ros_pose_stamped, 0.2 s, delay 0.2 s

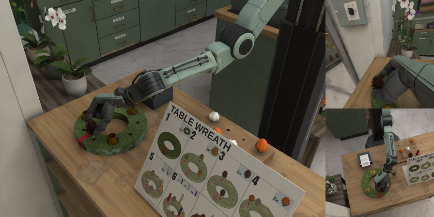R 838 -234 90, 64 -2 -77, -3 -100 0, 19, tips 20 30 149, 21 82 150, 8 54 76, -14 52 68. Camera 1199 553 810, -51 -60 -61, -75 66 -1
pose: {position: {x: 0.8377, y: -0.2336, z: 0.0898}, orientation: {x: 0.940, y: -0.015, z: 0.341, w: 0.005}}
gripper: {position: 0.0191}
thumb: {thumb_x: 0.0199, thumb_y: 0.0300, thumb_z: 0.1488}
index: {index_x: 0.0208, index_y: 0.0819, index_z: 0.1504}
middle: {middle_x: 0.0085, middle_y: 0.0544, middle_z: 0.0758}
ring: {ring_x: -0.0135, ring_y: 0.0517, ring_z: 0.0678}

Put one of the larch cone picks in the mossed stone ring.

pose: {position: {x: 0.8373, y: -0.2337, z: 0.0846}, orientation: {x: 0.940, y: -0.015, z: 0.340, w: 0.005}}
gripper: {position: 0.0036}
thumb: {thumb_x: 0.0213, thumb_y: 0.0408, thumb_z: 0.1468}
index: {index_x: 0.0221, index_y: 0.0712, index_z: 0.1482}
middle: {middle_x: 0.0085, middle_y: 0.0545, middle_z: 0.0759}
ring: {ring_x: -0.0135, ring_y: 0.0518, ring_z: 0.0678}
